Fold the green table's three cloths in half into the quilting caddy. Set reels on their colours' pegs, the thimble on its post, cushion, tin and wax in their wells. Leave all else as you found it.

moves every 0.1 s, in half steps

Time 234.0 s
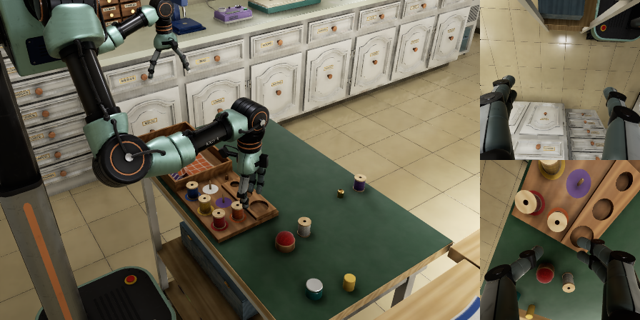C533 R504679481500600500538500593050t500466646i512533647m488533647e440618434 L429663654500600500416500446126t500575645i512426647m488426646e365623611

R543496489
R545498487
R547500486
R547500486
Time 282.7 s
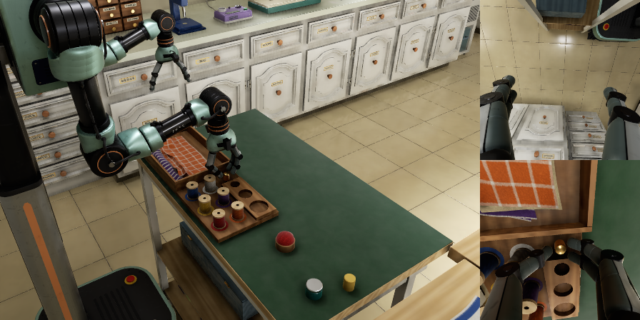C533 R485691528507600505584491553021t500480645i512518646m488519647e413645484 L429675654500600500416500446126t500575645i512426647m488426646e365635611

R498458500
R498460498
R498466498
R500482498
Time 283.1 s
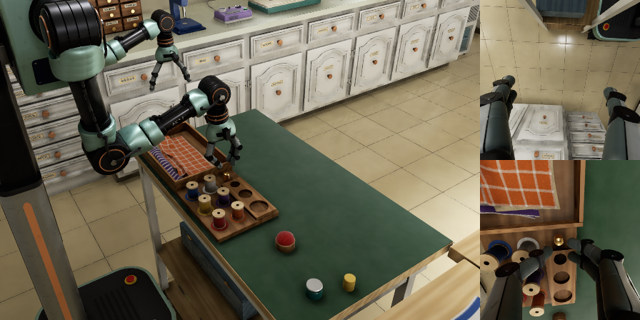C533 R485683528508600505584491553021t500480645i512518646m488519647e414645486 L429675654500600500416500446126t500575645i512426647m488426646e365635611

R500494498
hold
hold
R505494489500504500500t500491500i500509500m500508500
R512490480500510500500t500483500i500517500m500517500
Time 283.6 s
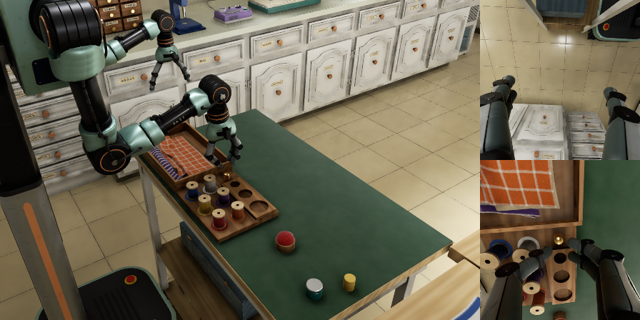C533 R485682527508600505585491552024t500479645i512520646m488520647e415645485 L429675654500600500416500446126t500575645i512426647m488426646e365635611

R517488474500514502500t500476500i500524500m500524500
R521486469500516502500
R522486467500518502500i500511500
R520488465500520502500
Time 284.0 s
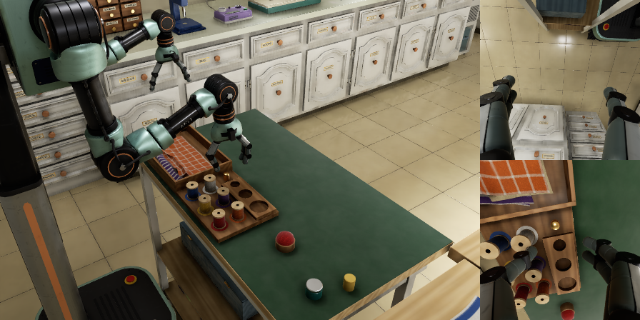C533 R490680521507600504590492542069t500456646i512542646m488542647e422645478 L429675654500600500416500446126t500575645i512426647m488426646e365635611

R522490463500520500500
R524494461500520502500
R525498457500522502500
R527500455500524502500
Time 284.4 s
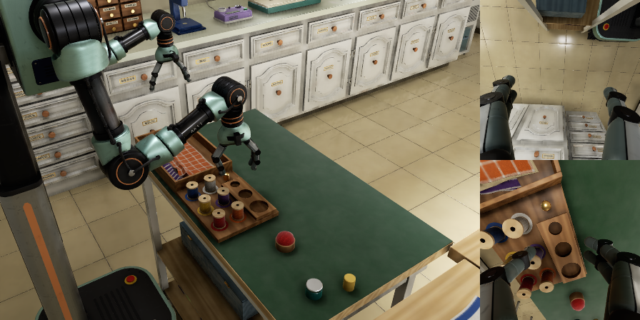C533 R495679513506600503596493527071t500455645i512544646m488544647e430644467 L429675654500600500416500446126t500575645i512426647m488426646e365635611

R529498454500526502500
R531496452500526502500
R528498448500526502500
R526500449500526502500
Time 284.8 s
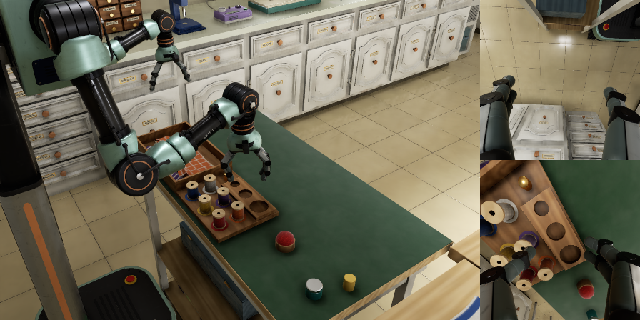C533 R502679502505600502600495507071t500455645i512544646m488544647e438640454 L429675654500600500416500446126t500575645i512426647m488426646e365635611

R528498446500526500500
R530498446500526502500
R528498448500526502500
R528498446500528502500
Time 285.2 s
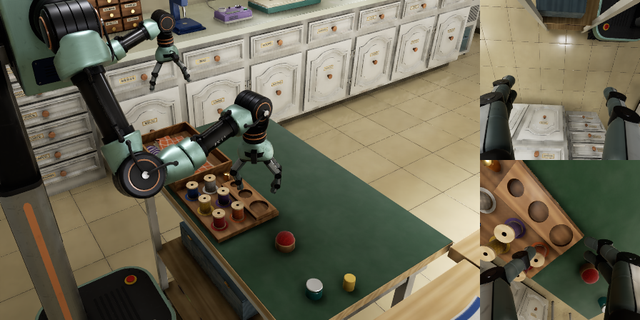C533 R508679491504600501599496487071t500455645i512544646m488544647e444633442 L429675654500600500416500446126t500575645i512426647m488426646e365635611

R526498447500528502500
R526498447500526502500
R526498449500526500500
R526500449500526500500
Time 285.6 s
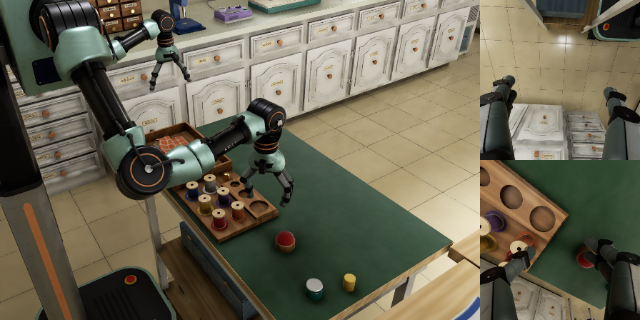C533 R515679479502600500594498467071t500455645i512544646m488544647e449625432 L429675654500600500416500446126t500575645i512426647m488426646e365635611

R526504447500526502500
R526510445500526502500
R526516445500526502500
R522520449500524502500
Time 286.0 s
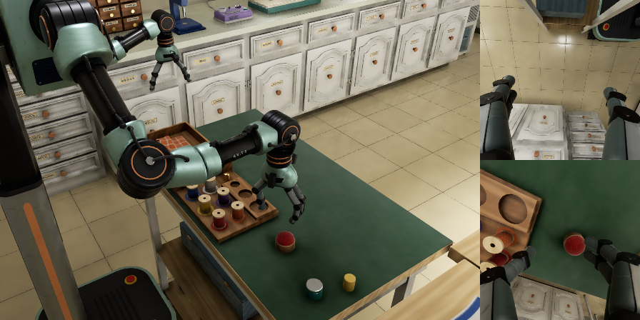C533 R521681467500600500586500449071t500455645i512544646m488544647e452618427 L429675654500600500416500446126t500575645i512426647m488426646e365635611

R515520460500518500500
R511522471500514500500
R504526483
R501528494
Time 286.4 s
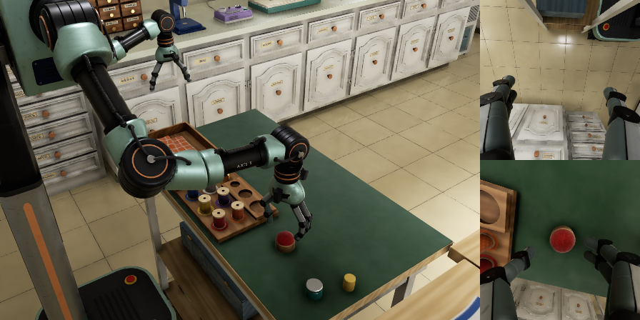C533 R524687461499600500580501440071t500455645i512544646m488544647e453618427 L429675654500600500416500446126t500575645i512426647m488426646e365635611

R500530498
R500532498
R500534498
R498530500
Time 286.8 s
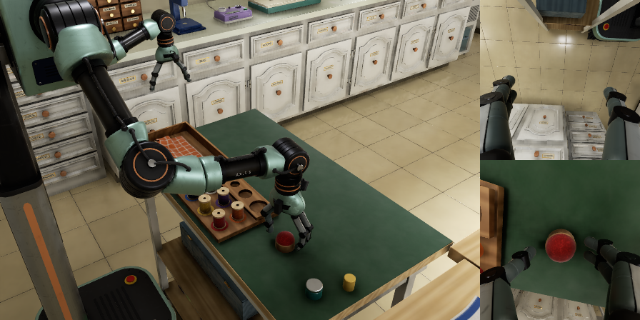C533 R524695460500600500580501440071t500455645i512544646m488544647e452622430 L429675654500600500416500446126t500575645i512426647m488426646e365635611

R496516500
hold
R498498498
hold
Rt500504500i500496500m500496500
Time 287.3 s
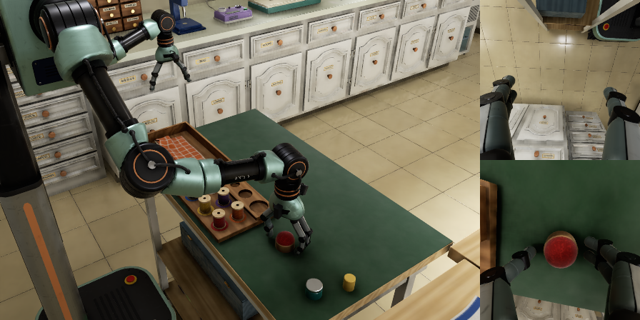C533 R524697460500600500580500440071t500455645i512544646m488544647e451623432 L429675654500600500416500446126t500575645i512426647m488426646e365635611

Rt500505500i500495500m500495500
R500496500t500505500i500495500m500495500
Rt500505500i500495500m500495500
R498498500t500505500i500495500m500495500
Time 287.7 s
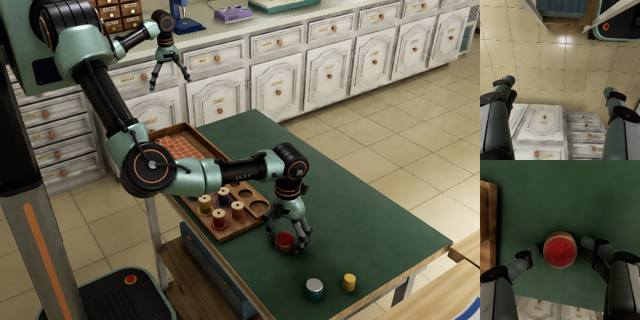C533 R524697460500600500580500440060t500461645i512538647m488538647e451623432 L429675654500600500416500446126t500575645i512426647m488426646e365635611

Rt500505500i500495500m500495500
Rt500505500i500495500m500495500
Rt500505500i500495500m500495500
Rt500505500i500495500m500495500
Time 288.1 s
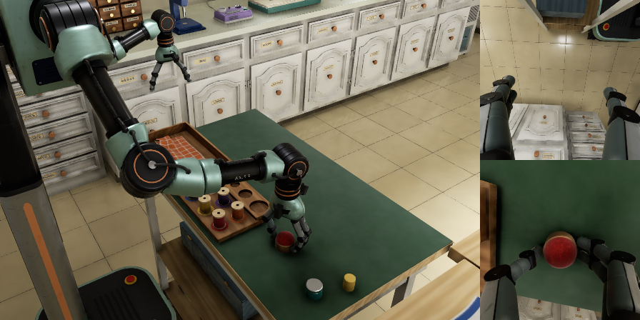C533 R524697460500600500580500440048t500467646i512532647m488532647e451623432 L429675654500600500416500446126t500575645i512426647m488426646e365635611

Rt500505500i500495500m500495500
Rt500505500i500495500m500495500
Rt500501500i500499500m500499500
Rt500505499i500497499m500496499
Rt500509497i500493498m500493498
Rt500512497i500491498m500491498
hold
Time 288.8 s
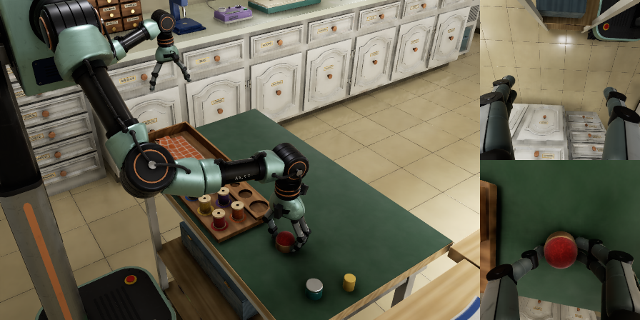C533 R524697460500600500580500440042t500470645i512529646m488529647e451623432 L429675654500600500416500446126t500575645i512426647m488426646e365635611

Ri500491498m500491498
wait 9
R496496500
hold
hold
hold
R498486502
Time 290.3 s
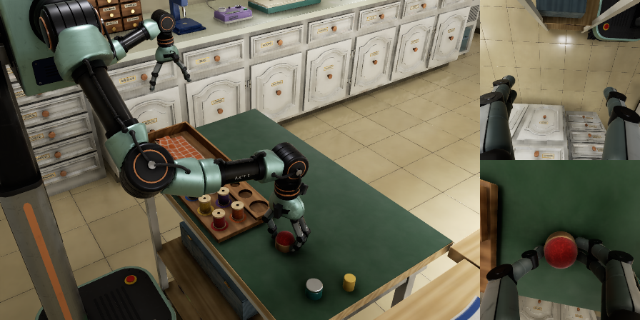C533 R524697460500600500580500440042t500470645i512529646m488529647e451623432 L429675654500600500416500446126t500575645i512426647m488426646e365635611

R498472504
R497466506500502500500
R495466509
R491468513
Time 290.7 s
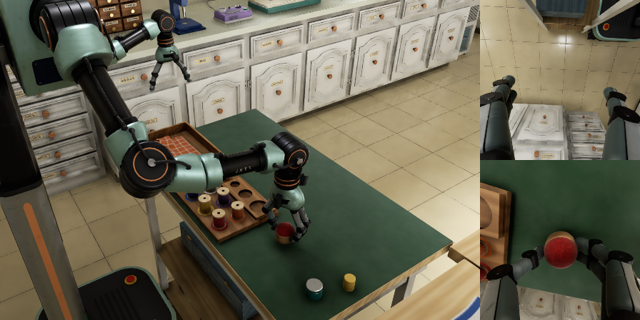C533 R524690462500600500579500439042t500470645i512529646m488529647e452621429 L429675654500600500416500446126t500575645i512426647m488426646e365635611

R490470519
R485472530
R480474539
R477480543
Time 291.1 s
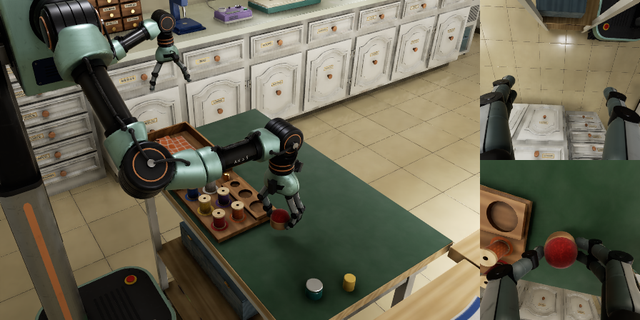C533 R521685469500600500579500439042t500470645i512529646m488529647e452621429 L429675654500600500416500446126t500575645i512426647m488426646e365635611

R475486543
R475492545
R477496543
R477498541
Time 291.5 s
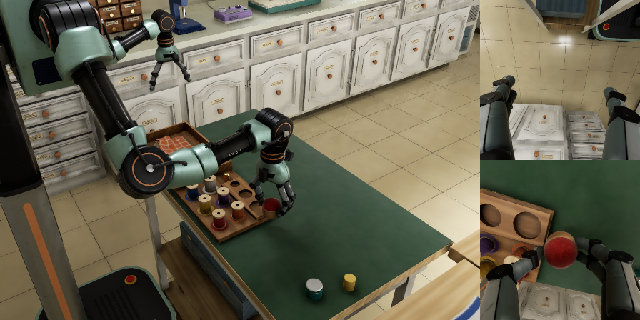C533 R516684479500600500579500439042t500470645i512529646m488529647e449626434 L429675654500600500416500446126t500575645i512426647m488426646e365635611

R477498543
R477498541
R478498537
R482500532
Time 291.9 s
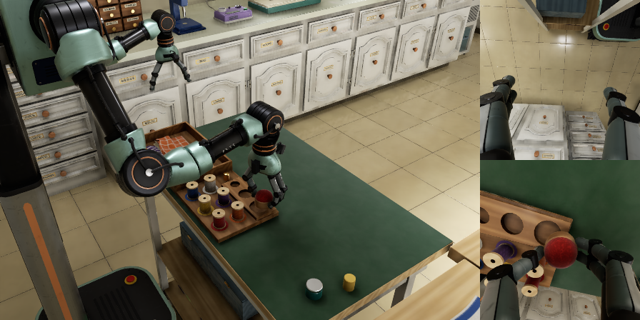C533 R511684487500600500579500439042t500470645i512529646m488529647e447631441 L429675654500600500416500446126t500575645i512426647m488426646e365635610

R483504530500502498500
R483506526
R484508520
hold
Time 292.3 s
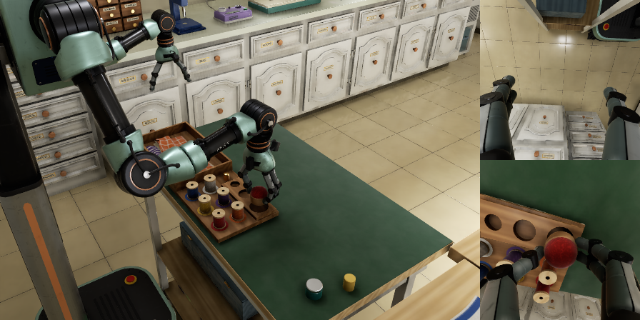C533 R509686493500600500579500439042t500470645i512529646m488529647e443635447 L429675654500600500416500446126t500575645i512426647m488426646e365635611

R496500502
hold
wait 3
R498500498
R500504498
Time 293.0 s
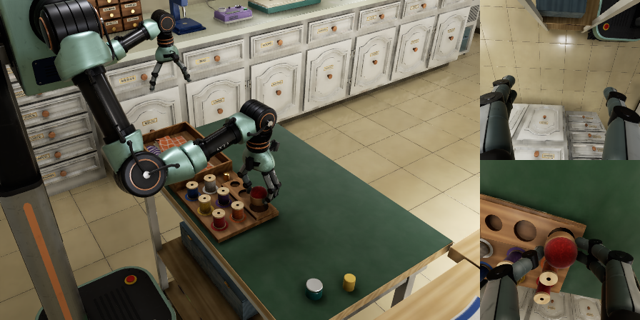C533 R509686493501600500579500439042t500470645i512529646m488529647e443635447 L429675654500600500416500446126t500575645i512426647m488426646e365635611

R500506498
R500506498
R498508498
R498510498
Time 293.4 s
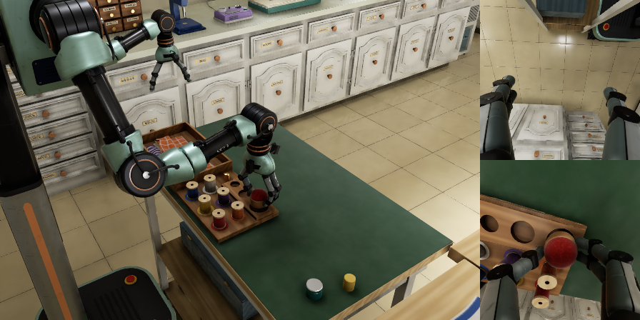C533 R509688492500600500579500439042t500470645i512529646m488529647e443636448 L429675654500600500416500446126t500575645i512426647m488426646e365635611

R498508500
R498508500
R498510500
R498510498
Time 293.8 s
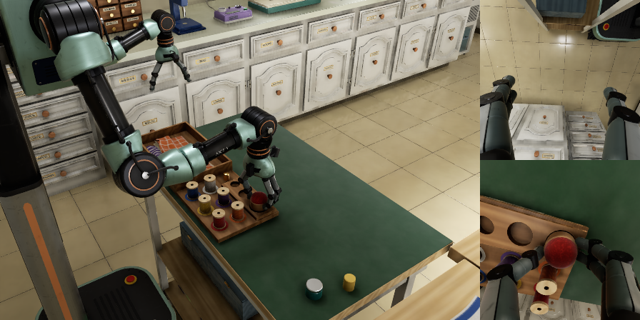C533 R509691492500600500579500439042t500470645i512529646m488529647e442636449 L429675654500600500416500446126t500575645i512426647m488426646e365635611

R498508498
R498506500
R498504500
R500504500
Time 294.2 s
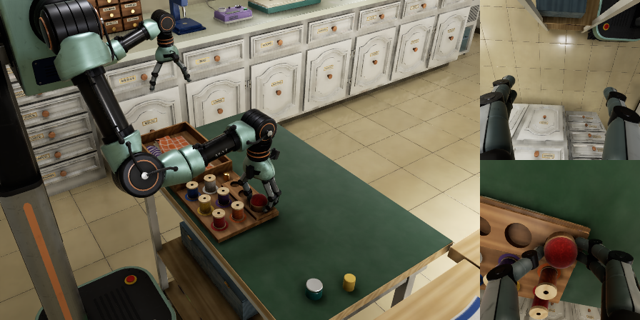C533 R509692493500600500579500439042t500470645i512529646m488529647e442637449 L429675654500600500416500446126t500575645i512426647m488426646e365635611

hold
hold
R498498498
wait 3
Rt500506499i500496499m500496499
Rt500499500i500499500m500499500
Rt500499500i500502500m500502500
Rt500497500i500503500m500503500
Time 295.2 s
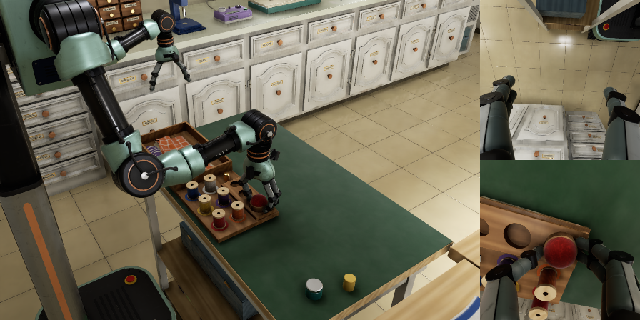C533 R509693492500600500579500439045t500468646i512531646m488530647e442637449 L429675654500600500416500446126t500575645i512426647m488426646e365635611

Rt500497500i500504500m500504500
Rt500494500i500506500m500506500
hold
Ri500503500
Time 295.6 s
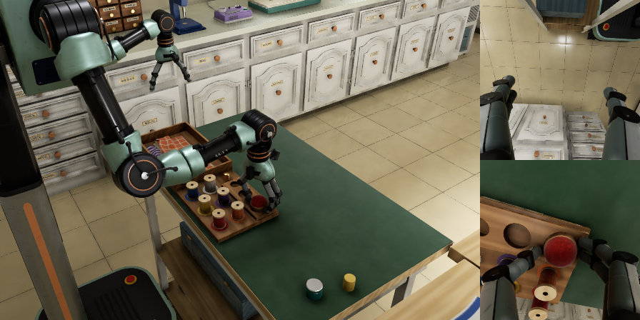C533 R509693492500600500579500439057t500462645i512536646m488536646e442637449 L429675654500600500416500446126t500575645i512426647m488426646e365635611

hold
hold
R498492500
R498482500
R498472498
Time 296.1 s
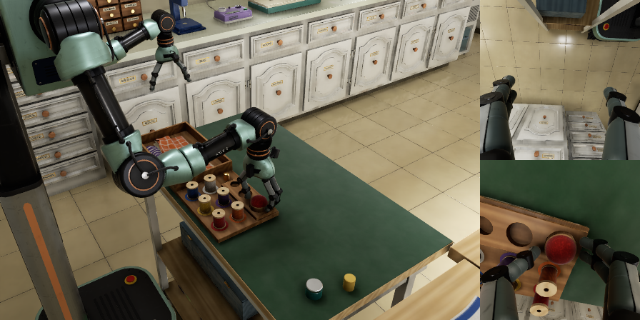C533 R509690492501600500579499439057t500462645i512536646m488536646e442636449 L429675654500600500416500446126t500575645i512426647m488426646e365635611

R498466498
R498464500
R500468500
R498476498
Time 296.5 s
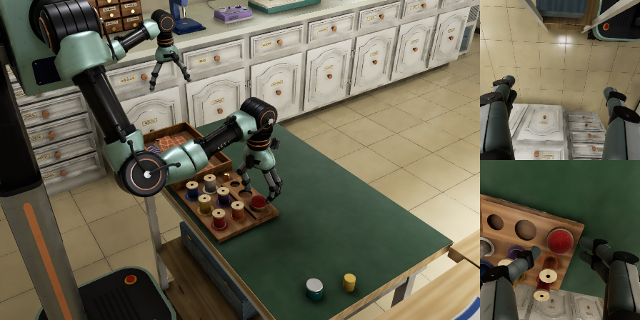C533 R509683492501600500579499439057t500462645i512536646m488537646e444635447 L429675654500600500416500446126t500575645i512426647m488426646e365635611

hold
hold
hold
hold
R503496490500496500500
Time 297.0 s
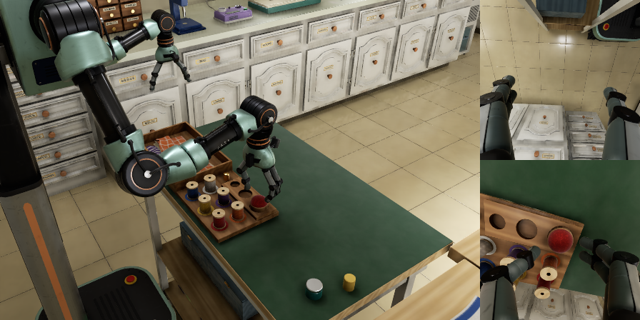C533 R509683492500600500579500439057t500462645i512536646m488537646e444635446 L429675654500600500416500446126t500575645i512426647m488426646e365635611

R509492477500492500500
R512490468500492500500
R512490466500492500500
R514490464500490500500
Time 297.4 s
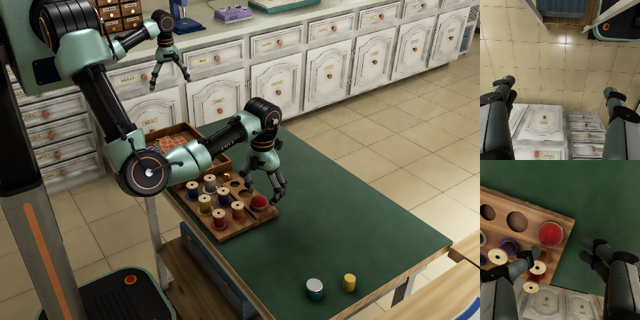C533 R511681487500600500582500443057t500462645i512536646m488537646e447631440 L429675654500600500416500446126t500575645i512426647m488426646e365635611

R514490462500488500500
R515492458500488500500
R517496456500488500500
R519498454500488500500
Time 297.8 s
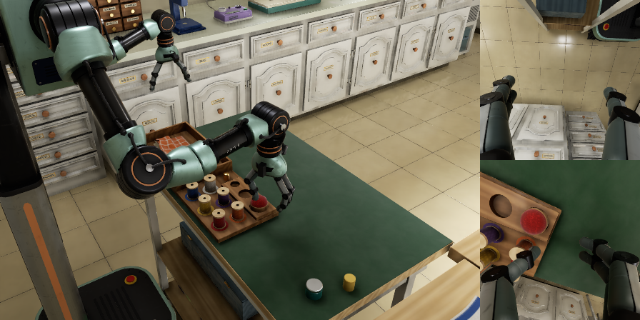C533 R515680478500600500587500451057t500462645i512536646m488537646e450624432 L429675654500600500416500446126t500575645i512426647m488426646e365635611

R518498452500486500500
R518498450500486500500
R520498445500486500500
R520500443500484500500
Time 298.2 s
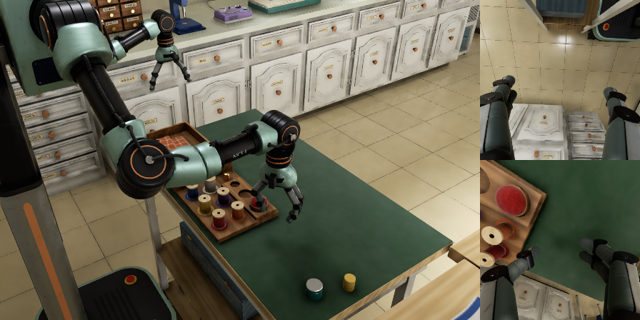C533 R520680466500600500592500461057t500462645i512536646m488537646e452617425 L429675654500600500416500446126t500575645i512426647m488426646e365635611

R520500445500484498500
R522498443500484498500
R522498443500484500500
R520500445500484500500
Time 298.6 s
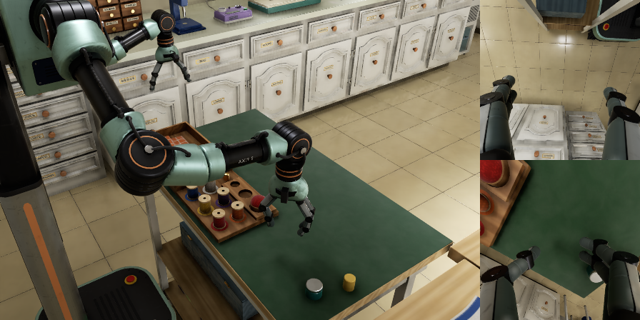C533 R524681456500600500596500471057t500462645i512536646m488537646e454610420 L429675654500600500416500446126t500575645i512426647m488426646e365635611

R520500445500486500500
R520500443500486500500
R518500446500484500500
R518500448500484498500
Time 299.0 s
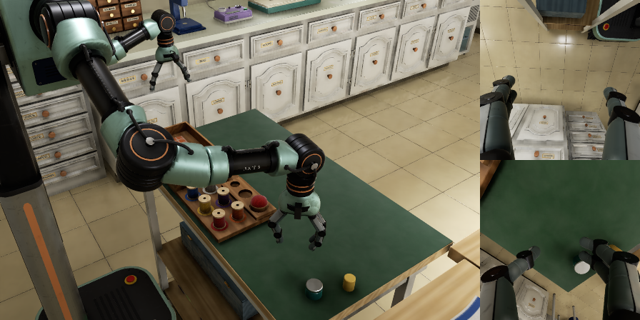C533 R530682442499600500599501484057t500462645i512536646m488537646e456605418 L429675654500600500416500446126t500575645i512426647m488426646e365635611

R518502450500486498500
R518506448498486500500
R516510448498486500500
R516514450500488500500
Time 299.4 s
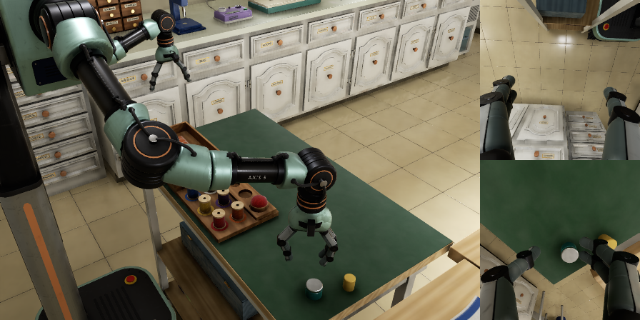C533 R534683430500600500600500495057t500462645i512536646m488537646e458605419 L429675654500600500416500446126t500575645i512426647m488426646e365635611

R515520456500490498500
R510524469
R504524481498498500500
R501526488
